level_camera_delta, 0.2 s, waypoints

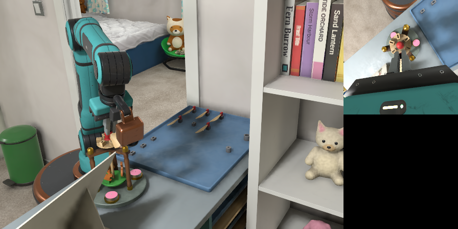R -209 486 972, -20 93 32, 85 0 53, 7. Camera 1494, -2 42 91, 100 6 0

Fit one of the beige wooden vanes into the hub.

R500507500499500499494
